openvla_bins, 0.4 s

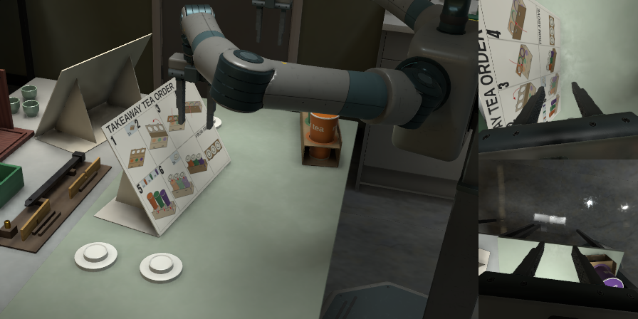R 105 -413 2108, -5 87 50, 96 17 -21, 64. L -109 -97 1535, -5 87 50, 96 18 -21, 63. Base. Camera 1712, 5 -87 -50

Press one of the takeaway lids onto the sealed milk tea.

90 174 107 128 120 123 128 114 174 81 128 120 124 126 128 128 128
